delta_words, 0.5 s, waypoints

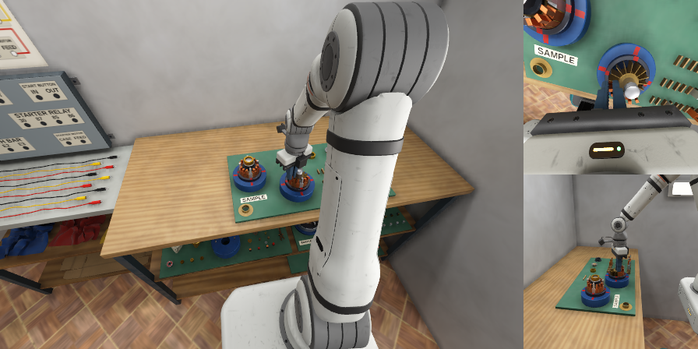R 104 570 508, 0 100 0, 83 0 55, 6. Base. Camera 680, 0 74 67, 100 0 0

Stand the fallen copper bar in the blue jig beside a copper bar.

R down 2 open 15 B500500500
